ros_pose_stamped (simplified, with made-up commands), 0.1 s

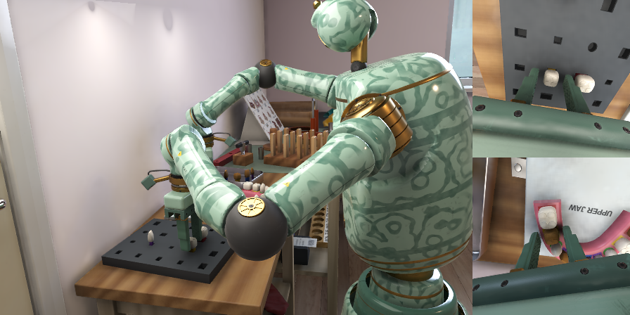R 573 -86 51, 0 0 -100, -37 93 0, 36. L 491 269 46, 0 0 -100, -17 -99 0, 40. Base. Camera 191 987 432, 25 -93 -26, -97 -24 -5
right_pose: {position: {x: 0.5735, y: -0.0859, z: 0.0505}, orientation: {x: -0.187, y: 0.982, z: 0.001, w: 0.000}}
right_gripper: {position: 0.0363}
left_pose: {position: {x: 0.4908, y: 0.2691, z: 0.0464}, orientation: {x: -0.996, y: 0.085, z: -0.001, w: 0.001}}
left_gripper: {position: 0.0403}
base: {forward: 0.0000, left: 0.0000, turn_left: 0.000}

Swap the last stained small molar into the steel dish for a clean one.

right_pose: {position: {x: 0.5730, y: -0.0858, z: 0.0509}, orientation: {x: -0.187, y: 0.982, z: 0.000, w: 0.004}}
right_gripper: {position: 0.0003}
left_pose: {position: {x: 0.4910, y: 0.2691, z: 0.0467}, orientation: {x: -0.996, y: 0.085, z: -0.001, w: 0.001}}
left_gripper: {position: 0.0003}
base: {forward: 0.0000, left: -0.0002, turn_left: 0.000}
